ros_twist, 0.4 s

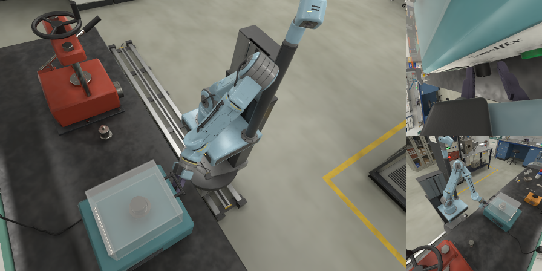R 432 310 69, 66 47 -58, 0 -78 -63, 38. Base. Camera 595 599 923, -36 -44 -82, -84 53 9

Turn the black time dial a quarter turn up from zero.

twist: {linear: {x: -0.018, y: 0.010, z: -0.005}, angular: {x: 0.00, y: 0.00, z: 0.00}}
gripper: {position: 0.043}
cmd_vel: {linear: {x: 0.000, y: 0.000}, angular: {z: 0.000}}
